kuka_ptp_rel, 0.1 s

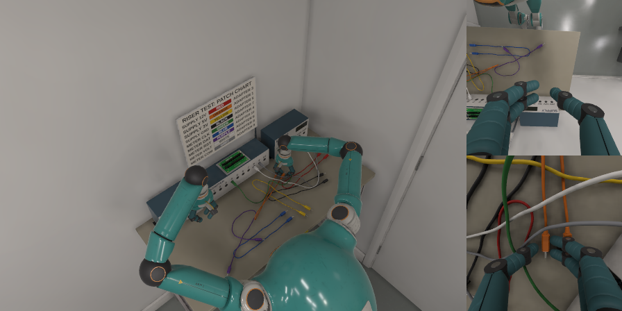R joints 97 82 -77 93 95 -80 11, 532 -365 868, 2 -2 -100, 92 38 1, 17, tips 0 -17 145, 12 17 147, -12 16 146. L joints 150 76 -75 103 131 -113 -20, 368 189 1222, 5 1 -100, -1 100 1, 16, tips 0 18 146, 12 -16 146, -12 -16 146. Torso joints 412. Base. Camera -308 472 2305, 57 -37 -74, -61 -79 -8

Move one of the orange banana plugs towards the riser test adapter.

R: PTP_REL {A1 0.10, A2 -0.18, A3 -0.52, A4 0.21, A5 -0.06, A6 0.42, A7 0.35}
R: GRIP(17.1)
L: PTP_REL {A1 -0.08, A2 0.01, A3 -0.03, A4 0.08, A5 -0.01, A6 0.08, A7 0.00}
